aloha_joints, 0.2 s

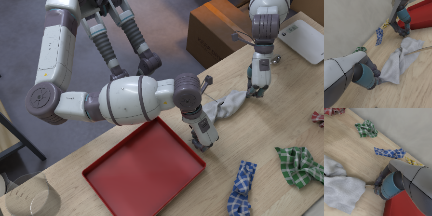R joints 114 40 -69 99 63 -90 52, 809 -129 876, -23 -1 -97, 97 3 -23, 0, tips 21 49 152, 31 65 155, 5 64 154. L joints 108 51 -64 109 67 -71 26, 781 154 886, 0 0 -100, -87 49 0, 0, tips 22 -54 152, 31 -68 156, 7 -54 151. Torso joints 280. Base. Camera 1069 -467 1790, -41 29 -87, 58 82 0
[1.886, 0.882, -1.116, 1.905, 1.166, -1.244, 0.457, 0.00, 0.022, -0.054, 0.152, 0.031, -0.068, 0.156, 0.007, -0.054, 0.151, 1.982, 0.691, -1.201, 1.726, 1.103, -1.572, 0.910, 0.00, 0.021, 0.049, 0.152, 0.031, 0.065, 0.155, 0.005, 0.064, 0.154, 0.280, 0.000, 0.000, 0.000]

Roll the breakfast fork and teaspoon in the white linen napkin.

[1.886, 0.885, -1.115, 1.908, 1.167, -1.245, 0.457, 0.00, 0.025, -0.084, 0.138, 0.028, -0.038, 0.143, 0.007, -0.050, 0.148, 1.988, 0.676, -1.199, 1.692, 1.138, -1.593, 0.882, 0.00, 0.029, 0.079, 0.139, 0.028, 0.040, 0.142, 0.006, 0.057, 0.150, 0.280, 0.000, 0.000, 0.000]
